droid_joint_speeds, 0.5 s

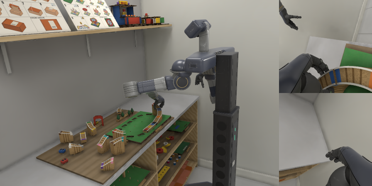R joints 88 29 -27 116 29 -104 -10, 299 -522 172, 0 0 -100, 83 -56 0, 96, tips 15 -12 123, 21 106 124, 4 106 125, -13 107 122, -28 104 102. L joints 36 82 -109 104 87 -29 -54, 424 -15 102, 43 -16 -89, 33 94 -1, 31, tips 15 -23 124, 24 -68 125, 7 -69 126, -10 -42 56, -22 -42 51. Torso joints 637. Base. Camera -551 1346 725, 62 -73 -28, -78 -63 -8

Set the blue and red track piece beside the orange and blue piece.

[0.00, 0.00, 0.00, 0.00, 0.00, 0.00, 0.00, 0.00, 0.000, 0.000, 0.000, 0.000, 0.000, 0.000, 0.000, 0.000, 0.000, 0.000, 0.000, 0.000, 0.000, 0.000, 0.000, 0.00, -0.03, -0.02, -0.02, -0.02, 0.02, -0.02, 0.84, 0.001, 0.008, 0.003, 0.000, -0.002, 0.002, -0.001, -0.003, 0.000, 0.001, -0.003, -0.002, 0.000, 0.000, 0.000, 0.000, 0.000, 0.000, 0.000]
